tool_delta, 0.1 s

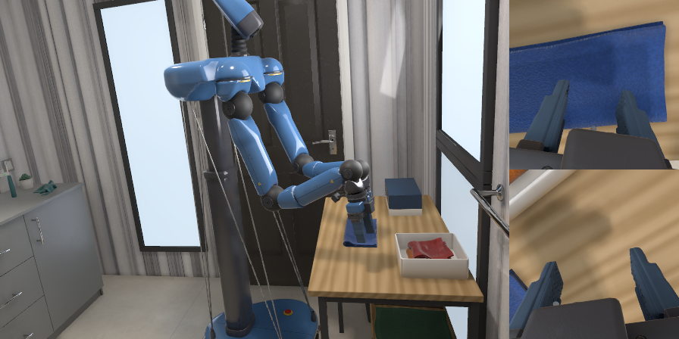R 312 589 1268, 15 98 -9, -59 2 -80, 68. L 359 645 1497, 4 100 6, -60 7 -80, 49. Base. Camera 712, -3 25 97, 99 11 0

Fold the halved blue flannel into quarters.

R502513499499502484500 L503526502501499485500 B500500500
